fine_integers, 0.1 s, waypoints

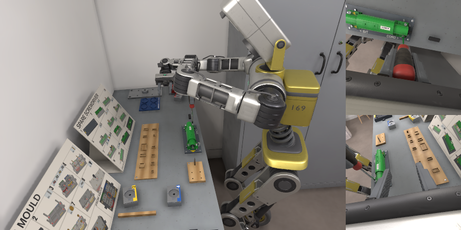R 544 -188 192, -21 86 -47, 97 24 0, 50. L 381 -142 184, 0 0 -100, 29 -96 0, 29. Base. Camera 128 903 758, 28 -81 -52, -96 -29 -7
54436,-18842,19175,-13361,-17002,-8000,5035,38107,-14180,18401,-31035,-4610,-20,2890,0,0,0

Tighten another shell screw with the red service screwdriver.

54388,-18824,19210,-13358,-17005,-8006,5035,38039,-14048,18438,-25251,-18630,32,2215,-1,1,1
